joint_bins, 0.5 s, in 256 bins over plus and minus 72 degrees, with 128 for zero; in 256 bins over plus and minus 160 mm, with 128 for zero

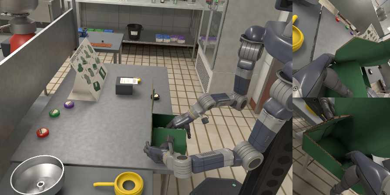R joints -62 3 22 101 -22 -72 34, 406 1 16, 1 1 -100, 99 10 1, 96, tips 15 -12 123, 21 106 124, 4 106 125, -13 107 122, -28 103 103. L joints 18 19 3 72 64 -85 13, 510 131 88, -17 -96 -24, -92 8 37, 96, tips 16 13 123, 21 -106 124, 4 -106 125, -12 -106 122, -28 -104 102. Torso joints 609. Base. Camera 588 966 840, 0 -85 -53, -100 -3 6

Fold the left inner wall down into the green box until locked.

128 128 128 128 128 128 128 255 128 128 128 128 128 128 128 128 129 128 128 128 128 128 128 124 111 129 139 133 151 109 254 126 128 127 128 128 128 128 128 128 128 128 128 128 128 128 128 128 128 128
